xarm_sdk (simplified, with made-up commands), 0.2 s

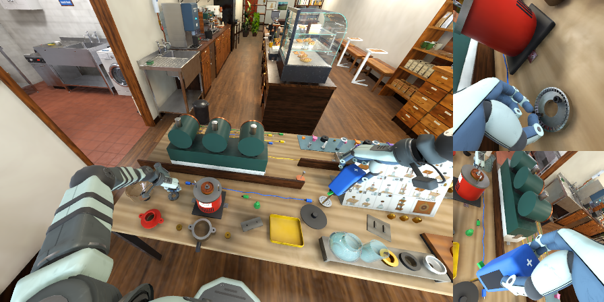R 470 -300 1201, 0 -1 -100, 70 71 0, 35, tips 20 12 104, 19 61 105, 5 58 104, -8 32 49. L 515 369 819, 10 8 -99, -27 96 5, 0, tips 14 -30 90, 16 -46 92, 6 -37 59, -9 -34 53. Base. Head 10 45. Camera 135 14 1565, 69 12 -71, 17 -98 0
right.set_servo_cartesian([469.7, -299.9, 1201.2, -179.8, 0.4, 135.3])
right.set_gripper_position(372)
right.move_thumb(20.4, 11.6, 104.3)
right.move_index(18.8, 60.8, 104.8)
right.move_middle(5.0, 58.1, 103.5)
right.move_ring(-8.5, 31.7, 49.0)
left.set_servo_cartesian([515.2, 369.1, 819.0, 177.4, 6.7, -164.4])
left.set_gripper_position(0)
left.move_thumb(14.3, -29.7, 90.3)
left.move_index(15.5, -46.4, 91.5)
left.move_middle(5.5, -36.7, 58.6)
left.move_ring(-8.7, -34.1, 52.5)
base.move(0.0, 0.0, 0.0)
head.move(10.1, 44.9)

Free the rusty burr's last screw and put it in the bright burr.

right.set_servo_cartesian([469.4, -299.7, 1202.3, -179.8, 0.4, 135.3])
right.set_gripper_position(211)
right.move_thumb(19.0, 42.7, 95.4)
right.move_index(17.8, 43.8, 100.1)
right.move_middle(5.1, 45.5, 98.8)
right.move_ring(-8.5, 31.2, 48.7)
left.set_servo_cartesian([514.4, 368.9, 819.2, 177.4, 6.8, -164.4])
left.move_thumb(14.3, -31.2, 89.4)
left.move_index(15.7, -44.8, 90.6)
left.move_middle(5.5, -36.7, 58.5)
left.move_ring(-8.7, -34.0, 53.3)
base.move(-0.1, 0.2, 0.0)
